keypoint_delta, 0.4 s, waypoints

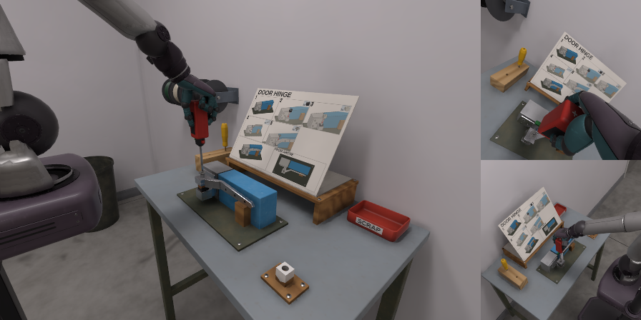R -118 139 692, -2 100 3, 80 -1 60, 36, tips 15 21 124, 24 71 126, 6 72 125, -10 43 56, -22 41 51. Base. Camera 416, 0 35 94, 100 1 0

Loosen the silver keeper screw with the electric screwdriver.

R499497500511500506487501488t503530491i498485497m500485495r500500500l500500500 B500500500
